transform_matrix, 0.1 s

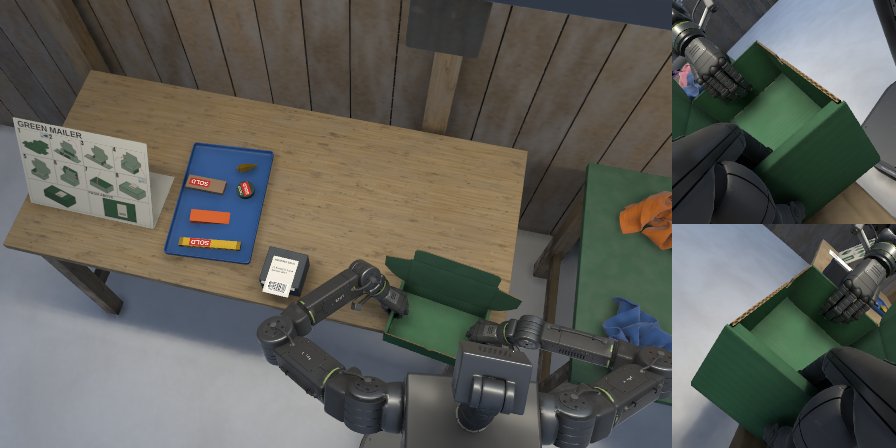R 363 -91 833, -5 2 -100, 28 96 1, 4, tips 13 32 103, 18 49 105, 3 50 104, -10 49 102, -24 49 92. L 436 149 836, -3 0 -100, 29 96 0, 5, tips 13 -31 103, 17 -48 105, 4 -49 104, -10 -48 102, -23 -48 92. Base. Camera -121 225 2594, 43 6 -90, 8 -100 -2
right matrix: -0.960 0.277 -0.048 0.363 0.276 0.961 0.020 -0.091 0.052 0.006 -0.999 0.833; gripper: 0.004; thumb: 0.013 0.032 0.103; index: 0.018 0.049 0.105; middle: 0.003 0.050 0.104; ring: -0.010 0.049 0.102; little: -0.024 0.049 0.092
left matrix: -0.957 0.288 -0.033 0.436 0.288 0.958 0.005 0.149 0.033 -0.005 -0.999 0.836; gripper: 0.005; thumb: 0.013 -0.031 0.103; index: 0.017 -0.048 0.105; middle: 0.004 -0.049 0.104; ring: -0.010 -0.048 0.102; little: -0.023 -0.048 0.092
base: 0.000 0.000 0.000

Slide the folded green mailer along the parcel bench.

right matrix: -0.959 0.279 -0.044 0.371 0.278 0.960 0.013 -0.092 0.046 0.000 -0.999 0.831; gripper: 0.000; thumb: 0.015 0.049 0.096; index: 0.017 0.039 0.102; middle: 0.003 0.046 0.102; ring: -0.010 0.045 0.101; little: -0.023 0.046 0.091
left matrix: -0.957 0.286 -0.043 0.439 0.286 0.958 0.009 0.149 0.043 -0.004 -0.999 0.831; gripper: 0.000; thumb: 0.015 -0.047 0.097; index: 0.017 -0.037 0.101; middle: 0.004 -0.047 0.104; ring: -0.010 -0.046 0.101; little: -0.023 -0.047 0.092
